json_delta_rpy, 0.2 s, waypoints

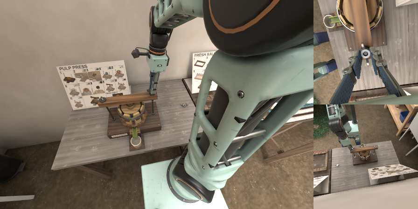R 412 62 280, 0 12 -99, 100 9 1, 22. Base. Camera -6 120 668, 62 -12 -78, -19 -98 0

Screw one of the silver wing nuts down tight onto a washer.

{"arm": {"position": {"x": -1.0, "y": 0.2, "z": -1.0}, "rotation": {"roll": 0.0, "pitch": 0.0, "yaw": -19.5}, "grip": 0.10}, "base": {"forward": -0.1, "left": -0.1, "turn_left": 0.0}}
